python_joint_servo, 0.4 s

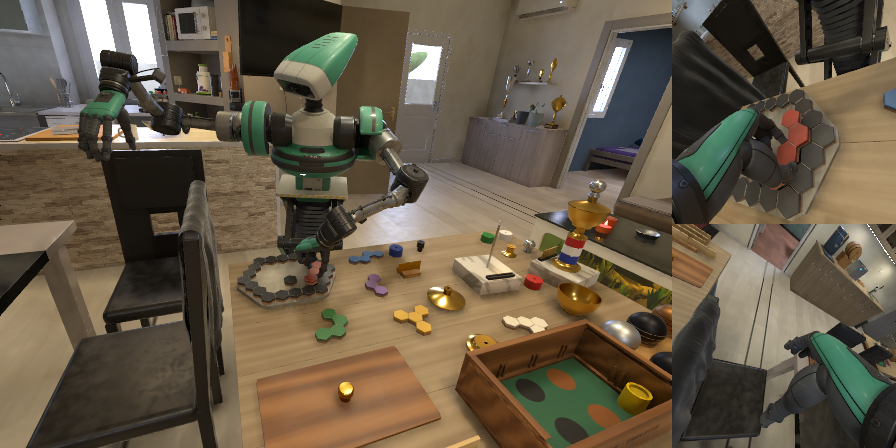R joints -17 92 55 101 90 -83 13, 466 -453 370, 0 0 -100, 100 0 0, 96, tips 15 -12 123, 21 106 124, 4 106 125, -13 107 122, -28 104 102. L joints 74 24 -76 72 106 -87 -89, 464 33 47, -3 1 -100, 69 72 -2, 18, tips 15 -23 124, 15 -68 126, 6 -45 63, -10 -43 56, -22 -42 51. Torso joints 237. Base. Camera 1247 59 551, -91 3 -41, 1 100 5
right.servo_j([-0.297, 1.609, 0.962, 1.763, 1.570, -1.451, 0.228])
right.gripper.move(0.096)
right.move_thumb(0.015, -0.012, 0.123)
right.move_index(0.021, 0.106, 0.124)
right.move_middle(0.004, 0.106, 0.125)
right.move_ring(-0.013, 0.107, 0.122)
right.move_little(-0.028, 0.104, 0.102)
left.servo_j([1.292, 0.415, -1.331, 1.254, 1.857, -1.526, -1.559])
left.gripper.move(0.018)
left.move_thumb(0.015, -0.023, 0.124)
left.move_index(0.015, -0.068, 0.126)
left.move_middle(0.006, -0.045, 0.063)
left.move_ring(-0.010, -0.043, 0.056)
left.move_little(-0.022, -0.042, 0.051)
torso.move(0.237)
base.move(0.000, 0.000, 0.000)

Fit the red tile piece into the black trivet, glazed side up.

left.servo_j([1.285, 0.415, -1.332, 1.253, 1.852, -1.520, -1.563])
left.gripper.move(0.019)
left.move_thumb(0.015, -0.022, 0.124)
left.move_index(0.015, -0.069, 0.126)
left.move_ring(-0.011, -0.042, 0.056)
